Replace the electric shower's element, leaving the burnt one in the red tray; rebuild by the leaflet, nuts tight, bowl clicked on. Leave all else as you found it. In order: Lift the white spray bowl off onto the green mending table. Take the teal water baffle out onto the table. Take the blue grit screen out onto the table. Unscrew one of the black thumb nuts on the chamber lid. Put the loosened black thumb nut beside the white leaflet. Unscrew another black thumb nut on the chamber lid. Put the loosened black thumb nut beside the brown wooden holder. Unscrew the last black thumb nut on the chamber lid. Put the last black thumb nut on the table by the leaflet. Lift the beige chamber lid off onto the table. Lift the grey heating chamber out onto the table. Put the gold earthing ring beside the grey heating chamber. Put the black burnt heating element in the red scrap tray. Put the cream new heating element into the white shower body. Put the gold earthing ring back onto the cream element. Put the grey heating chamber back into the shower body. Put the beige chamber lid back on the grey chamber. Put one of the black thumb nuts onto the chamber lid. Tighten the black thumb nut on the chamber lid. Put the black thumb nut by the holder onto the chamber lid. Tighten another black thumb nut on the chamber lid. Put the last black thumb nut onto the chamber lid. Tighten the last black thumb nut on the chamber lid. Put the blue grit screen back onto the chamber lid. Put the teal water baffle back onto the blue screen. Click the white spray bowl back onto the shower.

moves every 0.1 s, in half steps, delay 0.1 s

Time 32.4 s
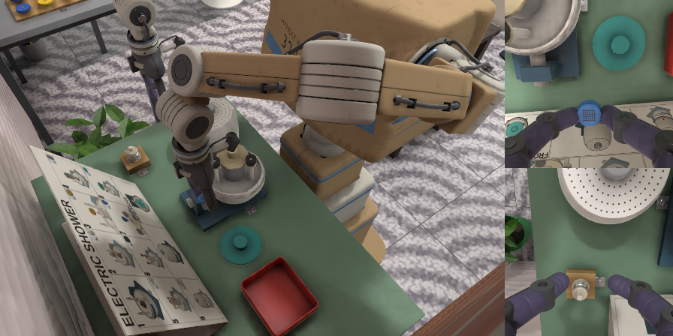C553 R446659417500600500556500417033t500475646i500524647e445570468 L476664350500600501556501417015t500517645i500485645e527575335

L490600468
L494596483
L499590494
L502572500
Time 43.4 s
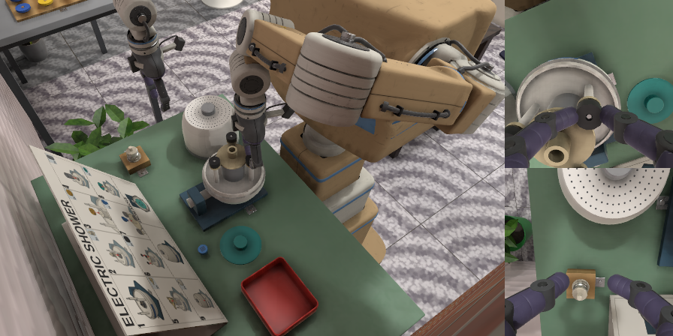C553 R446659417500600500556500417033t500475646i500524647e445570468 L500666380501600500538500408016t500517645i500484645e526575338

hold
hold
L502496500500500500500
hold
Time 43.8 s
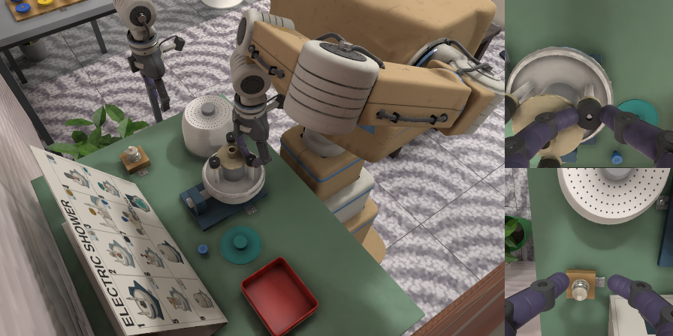C553 R446659417500600500556500417033t500475646i500524647e445570468 L500666380500600500563500423016t500517645i500484645e525577337

hold
Lt500482492i500528486
Lt500494498i500510497
Lt500501500i500499500
Lt500503500i500497500
Li500497500
Lt500501500
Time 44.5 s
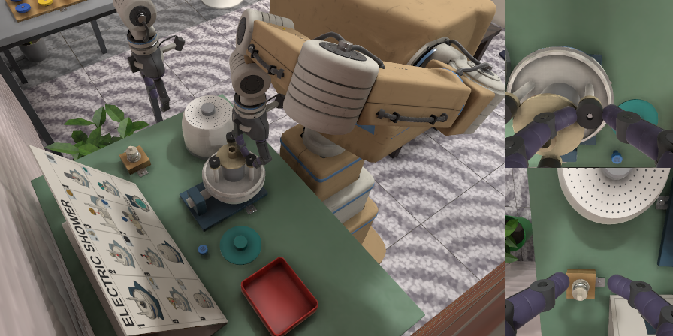C553 R446659417500600500556500417033t500475646i500524647e445570468 L500666381500600500564500423021t500520645i500482646e525576337

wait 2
Li500499500
Lt500501500i500498500
L502498500500508500500t500502500i500497500
L502494500500548500500e505484507
L502490498500590500500
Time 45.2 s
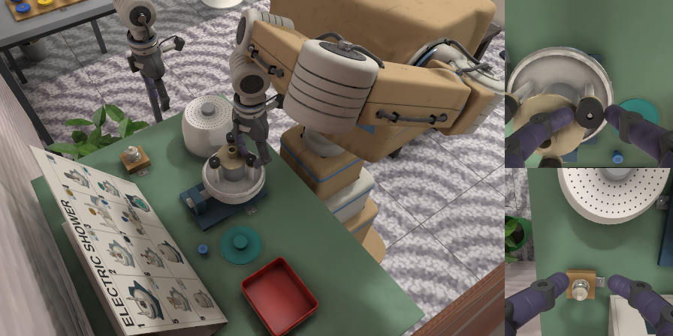C553 R446659417500600500556500417033t500475646i500524647e445570468 L500666381500600500562500421026t500522645i500479646e525576337

L504492499500610500500
L504496500500614500500t500501501i500499501
L502498500500612500500
L502498500502612500500e507482509
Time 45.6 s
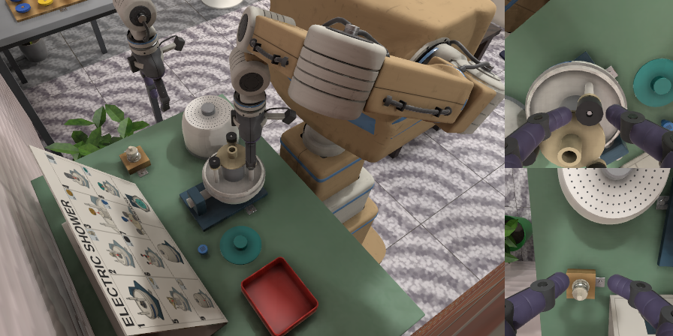C553 R446659417500600500556500417033t500475646i500524647e445570468 L500665380500600500492500400029t500523646i500477646e527572339

L502498498502614500500
L504498499500614500500
L504498500500616500500
L502496500500616500500
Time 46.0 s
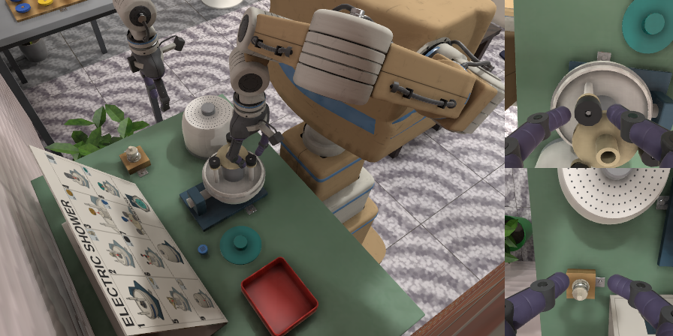C553 R446659417500600500556500417033t500475646i500524647e445570468 L500665380501600500420500439031t500524646i500476647e528569341

L502498498502612500500e509482511
L502498498502614500500
L504498500500614502500
L504498500500614502500
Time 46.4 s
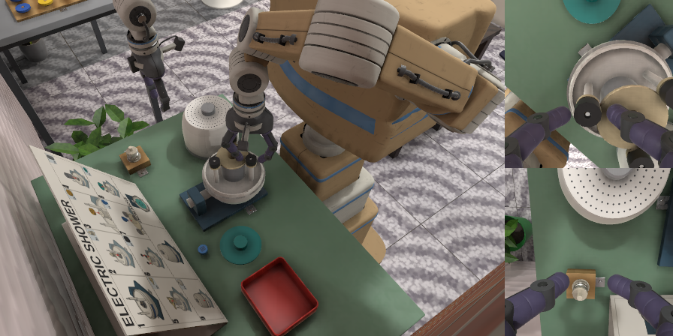C553 R446659417500600500556500417033t500475646i500524647e445570468 L500665380501600500402501521031t500524646i500476647e530565344

L502498500502614500500
L502498498500614500500e506486513
L504498499500616500500
L504496500500614500500
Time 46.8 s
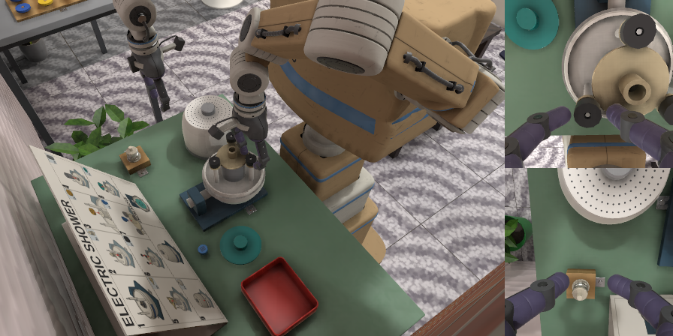C553 R446659417500600500556500417033t500475646i500524647e445570468 L500665380500600500461500592030t500524646i500476647e531561348

L502496500502612500500e506488515
L502498498502614500500
L502498498500616500500
L502498500500616500500
